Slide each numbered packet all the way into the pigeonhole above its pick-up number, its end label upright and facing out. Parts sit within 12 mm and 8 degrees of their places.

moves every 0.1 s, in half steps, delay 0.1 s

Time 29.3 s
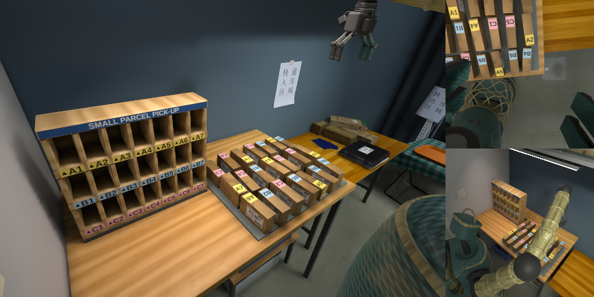C531 R619526459500600501598500522112e706501382

hold
B500500503
B500500512
R498500500 B500500525
R494500501 B500500538
B500500549
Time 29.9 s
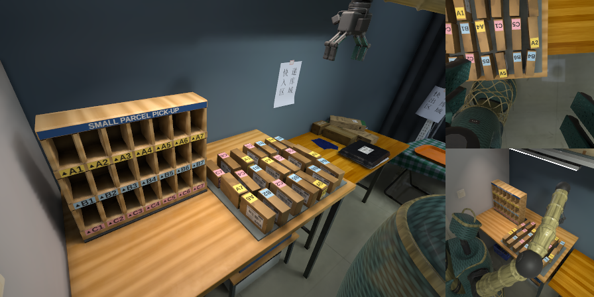C531 R608526458499600500596501528112e700501387

B500500558
B500500566
R496500499 B500500571
B500500575
B500500577
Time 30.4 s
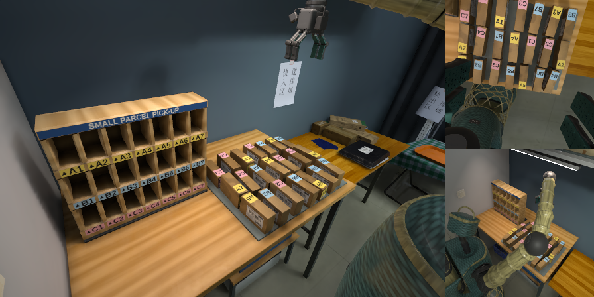C531 R566526449499600500586500551112e673501403

B500500577
B500500574
B500500568
B500500561
B500500552
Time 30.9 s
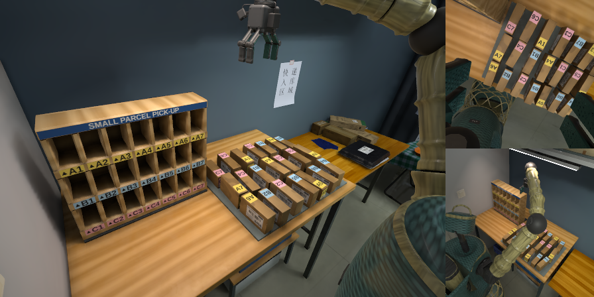C531 R524526427500600500568500573112e642501412

B500500543
R502500500 B500500532
B500500519
R504498501
R506498501
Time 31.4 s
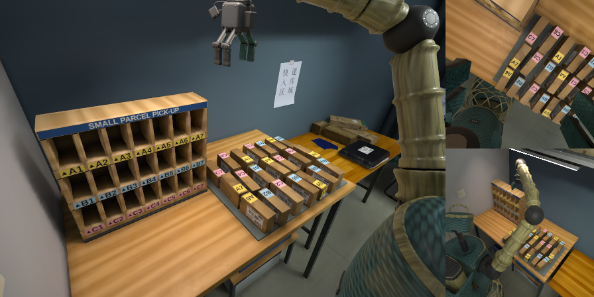C531 R513526418500600500562500579112e629501414

hold
hold
hold
hold
hold
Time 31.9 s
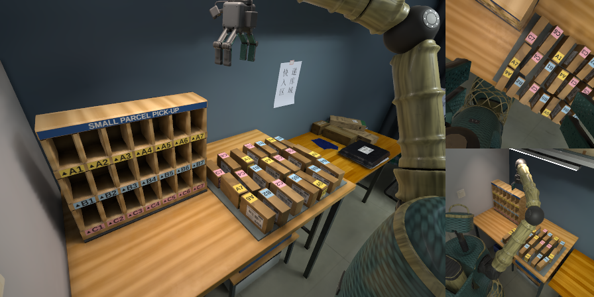C531 R514526419499600500562500579112e630501414

Re501494502
hold
Re505488505
R500502500e505484505
Re506478508
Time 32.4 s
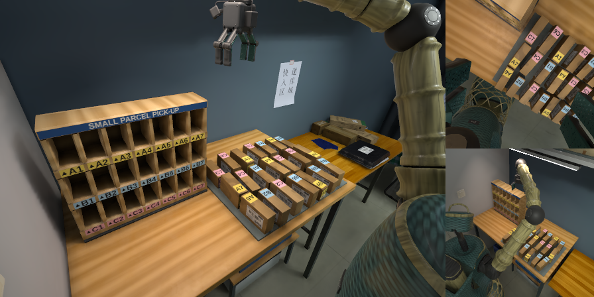C531 R514526419499600500562500579112e630498415

R500502498e506478508
Re506476510
Re506474510
Re506472510
Re506470510
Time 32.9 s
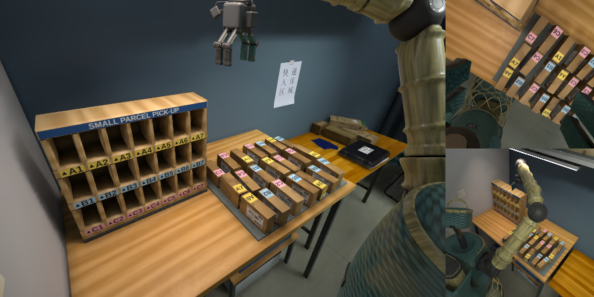C531 R514526419499600500562500579112e632492417

Re507468512
Re507466512
Re505466512
R500500498e505466512
Re505466512
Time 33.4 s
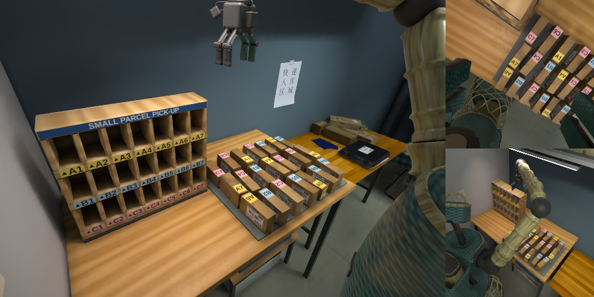C531 R514526419499600500562500579112e633483420

Re503466511
Re504466509
Re504466509
Re502466511
Re502466511
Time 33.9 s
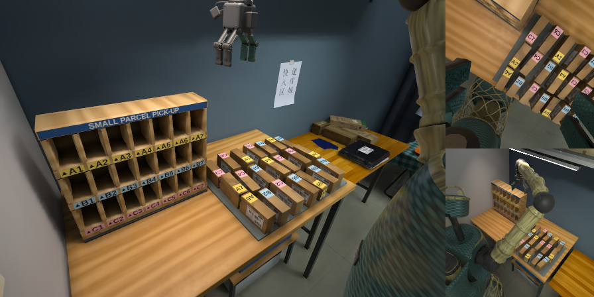C531 R514526419499600500562500579112e634473423

R500500498e502466511
Re502466511
Re500466510
Re500466510
Re500466510
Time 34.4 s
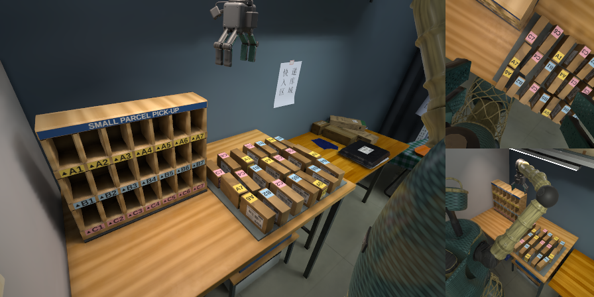C531 R514526419499600500562500579112e634464426

R500498500e498466510
Re498470510
Re498478508
Re499482506
R500498498e499484504
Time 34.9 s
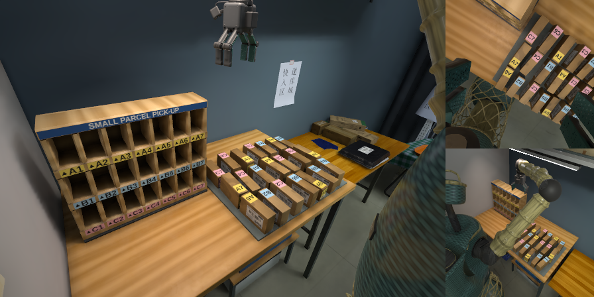C531 R514526419499600500562500579112e633457428

Re499486504
hold
Re500492502
R500498500
hold
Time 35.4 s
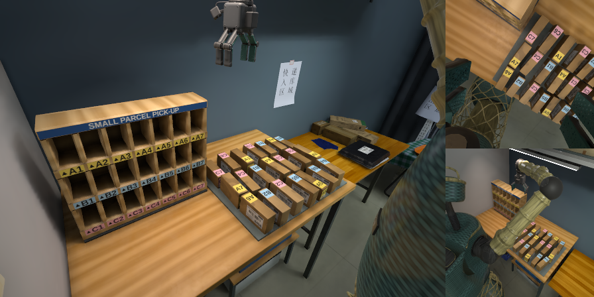C531 R514526419499600500562500579112e633454429

hold
hold
R491512486503502505500
R481526469508504510500
R471542450513508513500
R461552439515510516500e470474462
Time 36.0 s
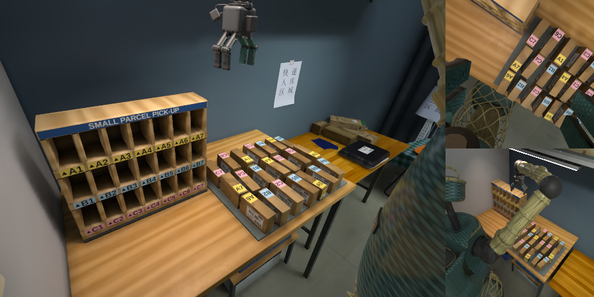C531 R511530415495600504564500577112e631451425

R457558432514510518500e459472455
R455560430514510518500e450468443
R457558430515510516500e440466434
R456558428513510513500e431470428
R454558427510512511500e424476424
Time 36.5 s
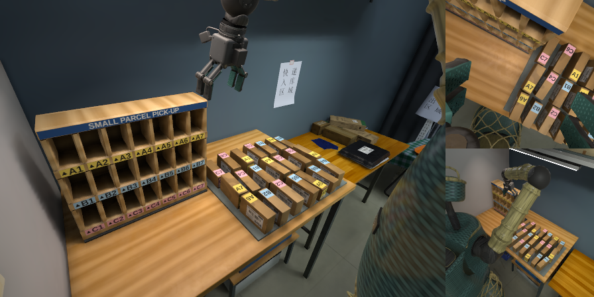C531 R500546397482596519571500570112e616443409

R454558427506510508500e420484423
R454554427503510505500e417490426
R456554426501510502500e416498430
R455554423502508500500e415506434
R454554425500508500500e418514441
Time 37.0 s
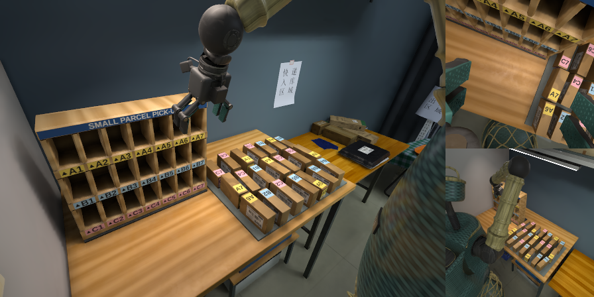C531 R487562377480595525578500563112e593441389

R456550428496508499500e422520448
R459548432496508499500e428524456
R468538445496506499500e444522466
R477526459496504499500e462516478
R488512481
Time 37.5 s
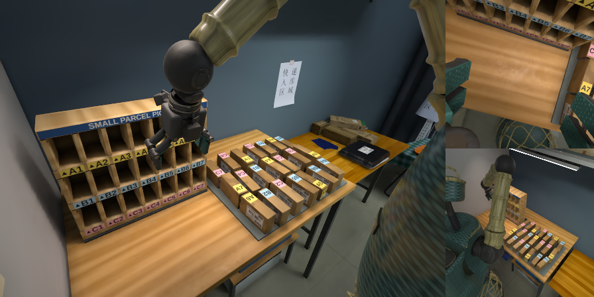C531 R477574359483595525582500557112e576447378

R497502495
hold
hold
R511512513498500500500
R526526527497500497460
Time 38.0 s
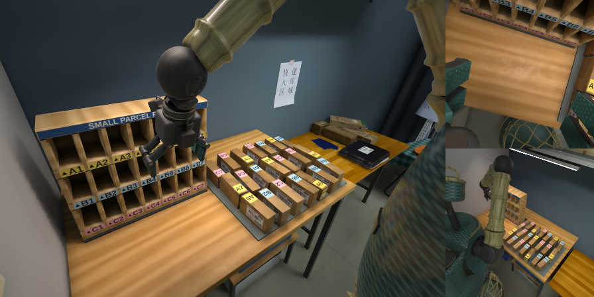C531 R477576359483596524582500557112e576447378

R541540543493500494460
R553548554491502494460e513512559
R556556559491502494462e515516565
R558558559491502494500e516518561
R558558559491502494500e516520561
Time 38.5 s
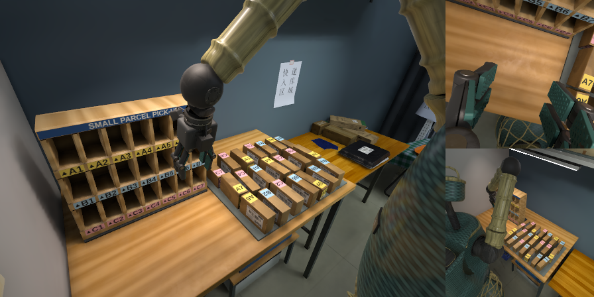C531 R488588371488598518583500556058e579450392

R560556560493502494500e516520560
R560558560493502494500e515520555
R558560559493502496500e514522553
R558558559495502497500e512522550
R558558559497504495500e511524548
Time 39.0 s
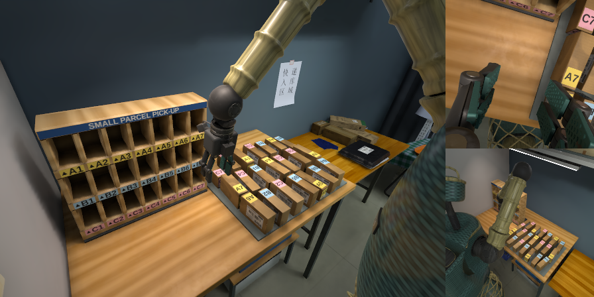C531 R506605389493599510584501555059e583456408

R558560557497504495500
R556560557497502497500
R556558557497502497500
R551554553497504497500e509526539
R542544541e506524534
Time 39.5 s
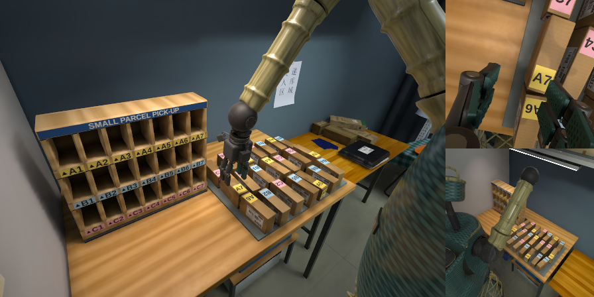C531 R519620404496600507585500552059e586463419

R530530528498502500500e504514519
R515514514e501506506
Re498502500
hold
hold
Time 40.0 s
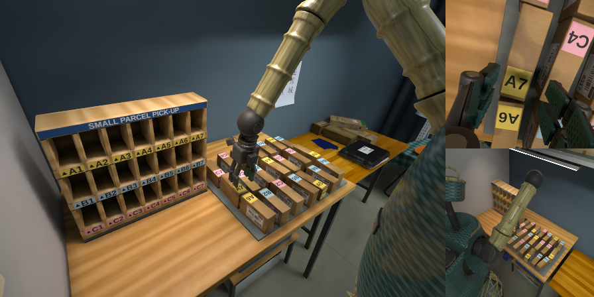C531 R525626409496600506586501551059e586465422

hold
hold
R499498498
hold
hold
hold
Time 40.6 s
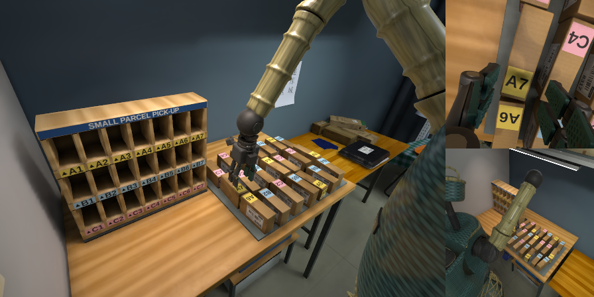C531 R525626409496600506586500551059e586465422

R497512497
R495526495
R495540495e461522493
R499548498e455526491
R500552500e449528488
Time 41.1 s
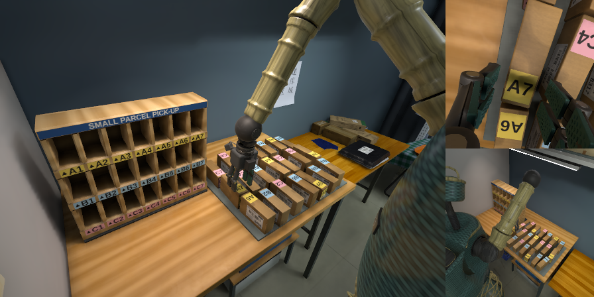C531 R524635408496600506586500551059e578469420

R502550500e450528486
R500544498e457524483
R500536500
R500518500
R500504500
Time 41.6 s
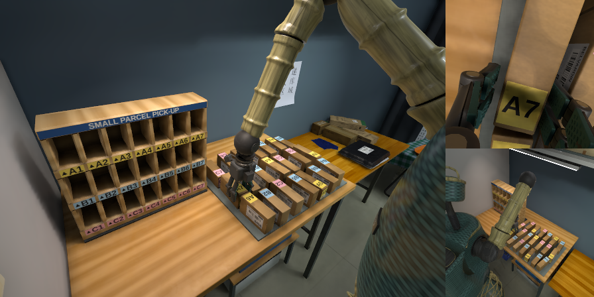C531 R524644408496600506586500551059e568475417

hold
R500500500500500500482
hold
hold
hold
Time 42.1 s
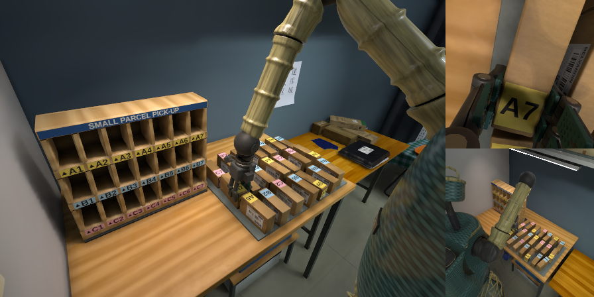C531 R524644408496600506586500551043e568475417

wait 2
R500476498
R500452498
R500426500e569462523
R500410500e584460527
R495402495e587458521
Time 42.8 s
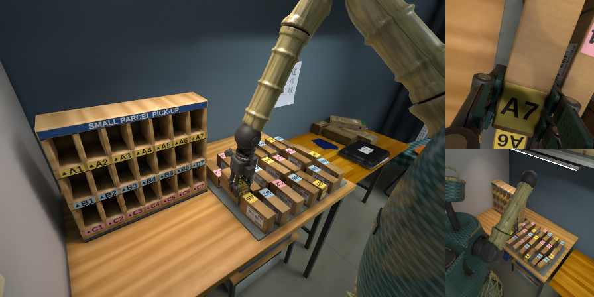C531 R524632408496600506586500551043e582467421

R491402487500498498500e577462513
R478400478e567466504
R470402470498498500500e554470499
R467406465498498500500e543474494
R466406463498496500500
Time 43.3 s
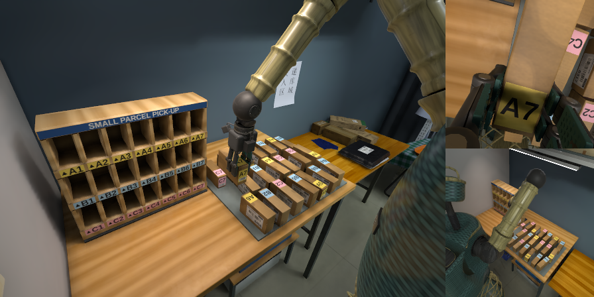C531 R518603402497600505585500553043e599458421

R464406460
R464406460498496500500e525478483
R466410461500496500500e520480484
R468414463502496500500e515480481
R473432469502496500500
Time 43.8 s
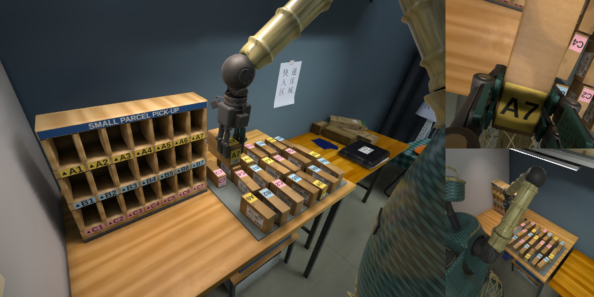C531 R509578392497600505583500556043e605451416

R481452477500496500500
R491476487
hold
hold
hold
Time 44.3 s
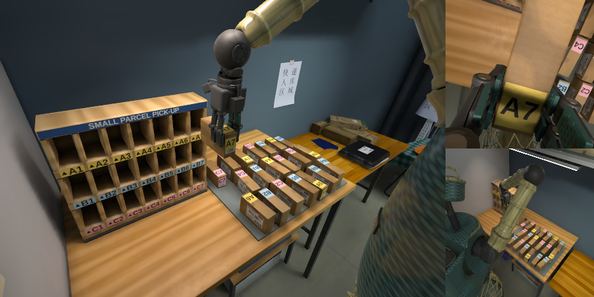C531 R507572389497600505582500557043e606450414

hold
R500500500
R500502500
hold
hold
hold
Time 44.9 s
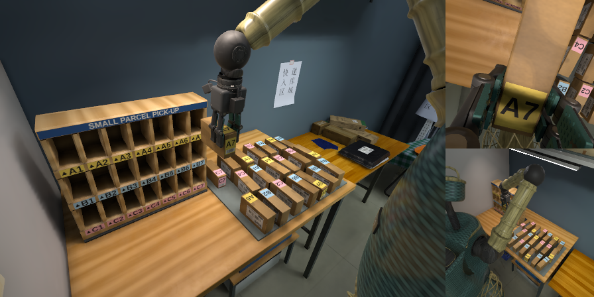C531 R507572389497600505582500557043e606450414

R490496514501500502500
R480496530
R472498540e489516518
R469498544e487522521
R466498547e485520519
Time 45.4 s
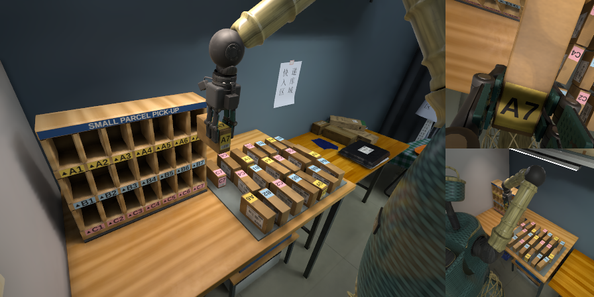C531 R501572396496600505582500557043e604453418

R466498545e484520517
R466500547e484520517
R465500549e482522516
R466502547e482520516
R469504544e482520514
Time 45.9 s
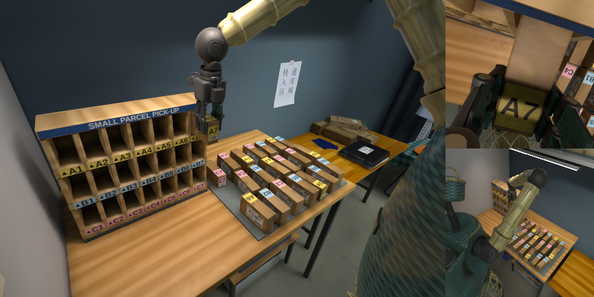C531 R492572410496600505582500557043e599459423

R474504539e483518510
R478504532502500500500e486516509
R486502517e491508504
R495500505
hold
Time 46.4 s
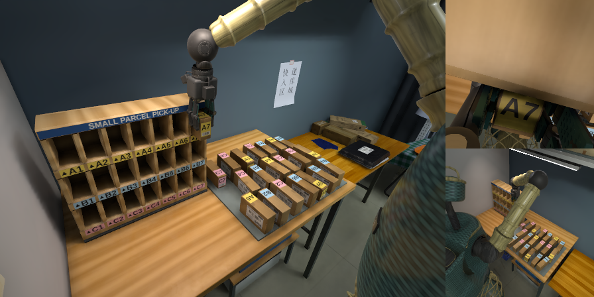C531 R487573417496600505582500557043e596462425

hold
hold
R500500500500500500505
hold
hold
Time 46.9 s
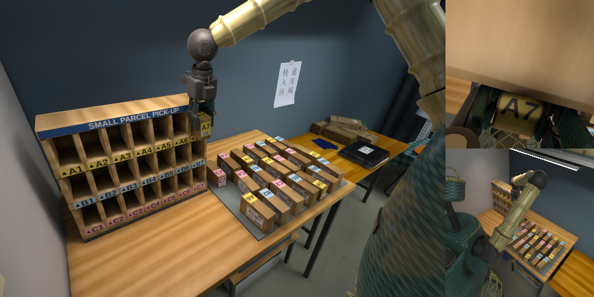C531 R487573417496600505582500557048e596462425

hold
R503500497
R510500484505500503500
R520498468511500507500
R529498456514500510500
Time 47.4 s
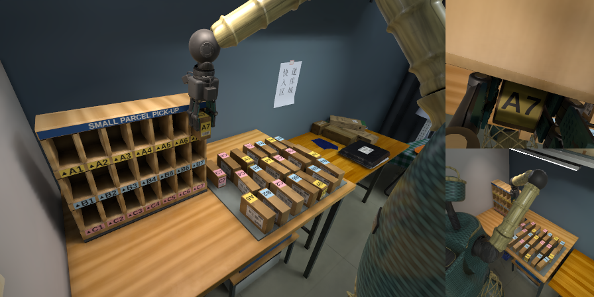C531 R489573413494599509582500557048e598458421

R532498452518500512500e520448443
R531498456516500512500
R524498467512500509500
R513500481
hold
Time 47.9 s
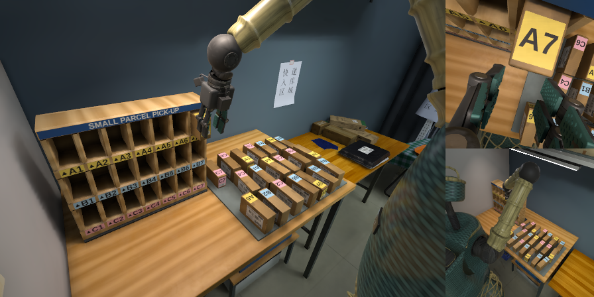C531 R496573404485597521582500557048e601447408

R500500500
R500500502500500500472
hold
hold
R500500498
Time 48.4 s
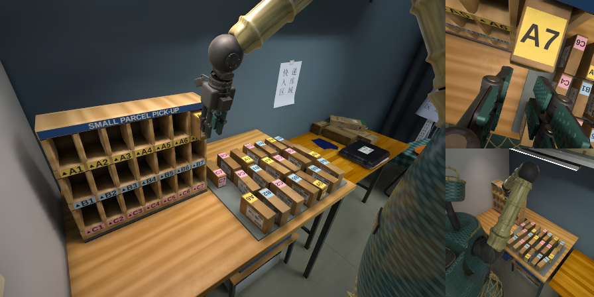C531 R496573403485597521582500557020e601447408

R500502502
R494500509
R488500514
R488500518
R488500518
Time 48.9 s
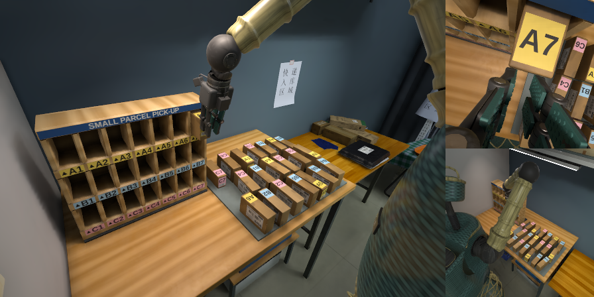C531 R494573406485597521582500557020e600448409

R493498511
hold
hold
hold
R498500500
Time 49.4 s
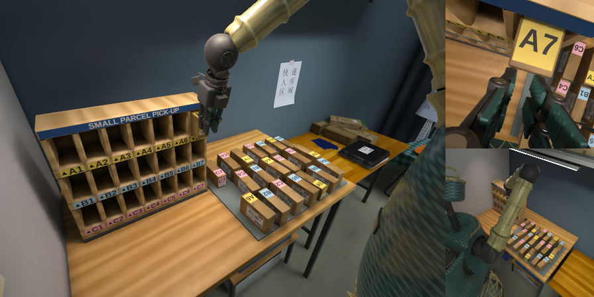C531 R493573408485597521582500557020e600449409

R498500501
R497500505
R494500507e498508510
R494500507
R500500500
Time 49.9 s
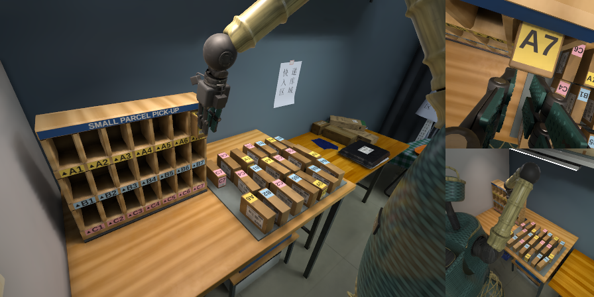C531 R493573409485597521582500557020e600450411

hold
hold
hold
hold
hold
hold
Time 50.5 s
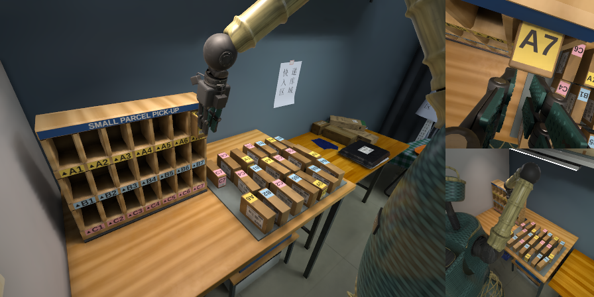C531 R493573408485597521582500557020e600449410

R511502482
R525504465
R539514458
R548530464500500500540
R550560488e496496493
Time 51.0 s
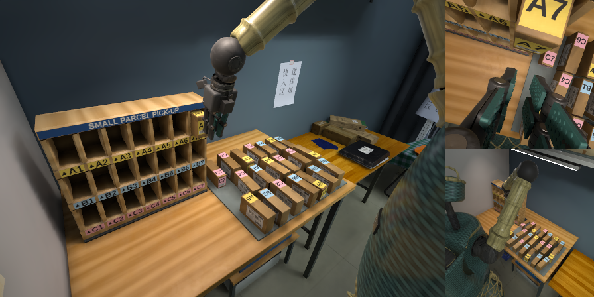C531 R502578400484596522582500557034e601446405

R548580514e485508504
R537588534e474518512
R528586546e465526516
R516582553e460530521
R508580560500502498500e457536525
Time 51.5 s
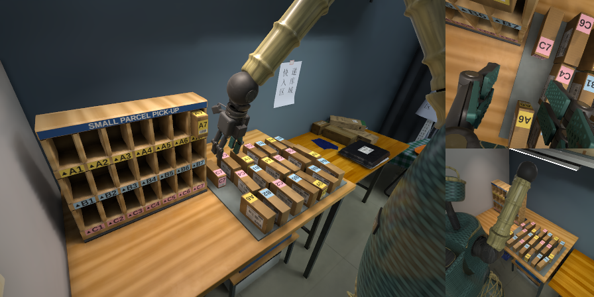C531 R509599410485597521582500557060e594451408

R502578566500504498500e455542526
R498576567500504500500e455544526
R492574566501504502500e452546528
R490570559502506500500e453548524
R489556547
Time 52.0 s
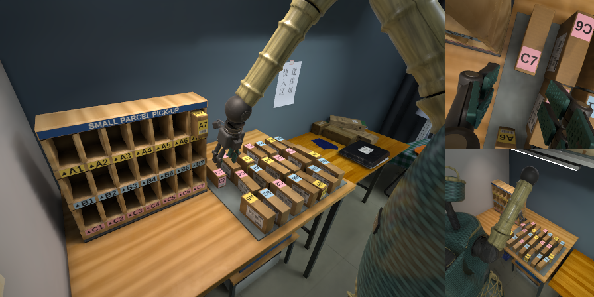C531 R508620428486597522584500554060e582463417

R490538533500504500500
R494518515
hold
hold
hold
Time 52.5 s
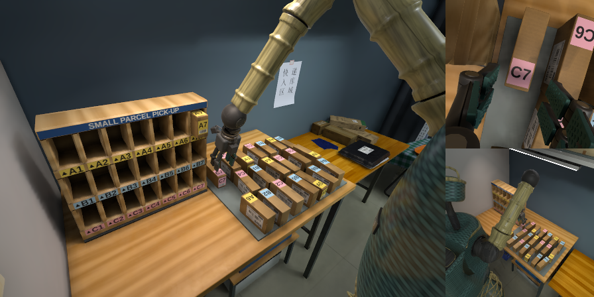C531 R507625432487597522585500552060e579468419

R500516500
R502536500502498500500
R500554498e449524481
R499560498
R500562500
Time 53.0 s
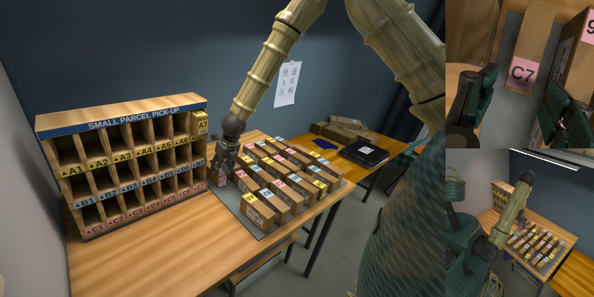C531 R507636432486597522585500553060e569473415

R502560500
R500554500e446534475
R498544500
R502526500
hold
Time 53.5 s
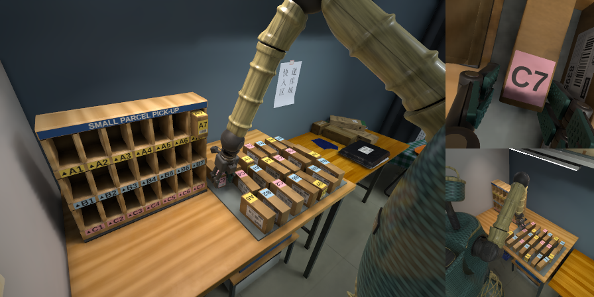C531 R507649432486597522585500553060e556481409

hold
R500498498500500500481
hold
hold
R500500500
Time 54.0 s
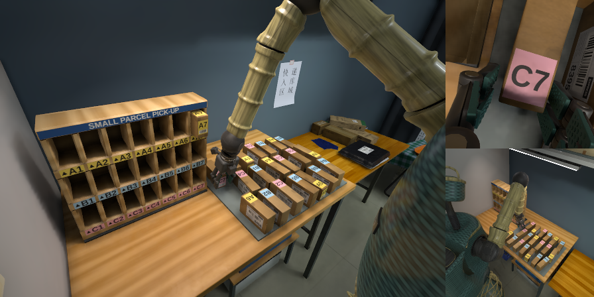C531 R507649432486597522585500553060e556480409

hold
hold
hold
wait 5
R500500502
hold
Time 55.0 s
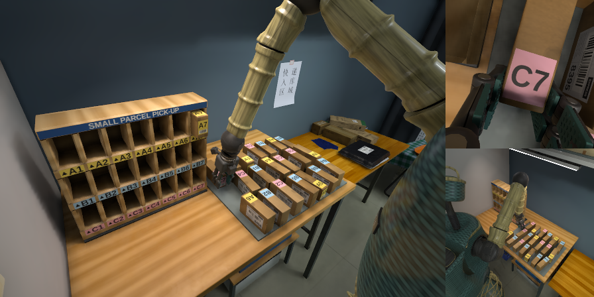C531 R507649432486597522585500553043e556481409

hold
hold
R500476500
R500450500
R502424499e573454532
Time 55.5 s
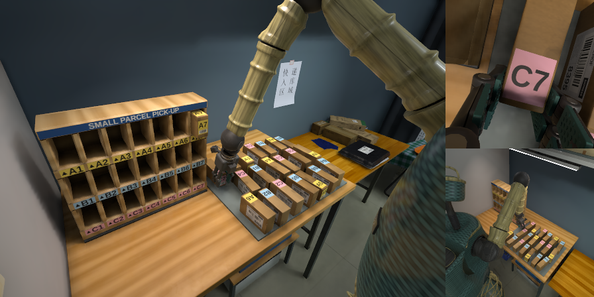C531 R507644433486597522585500553043e561477411

R503410497e584448535
R502404490500504500500e582444520
R506412475500508500500e564446497
R518438443500514500500e530450462
R527464416498520500500e497454436
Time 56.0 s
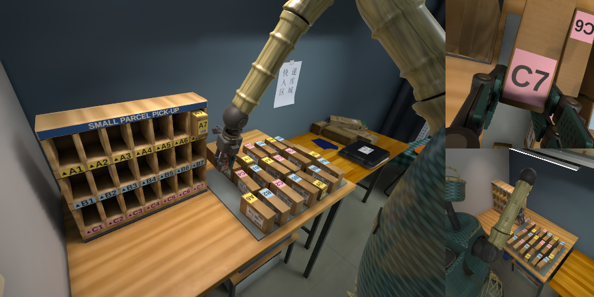C531 R510622426487597523588500548043e578463412

R528494400493518496500e480474440
R523516397489514493500e471494458
R514534399491506494500e457508459
R504542400495496497500e442514449
R490548405500482500500e435524445
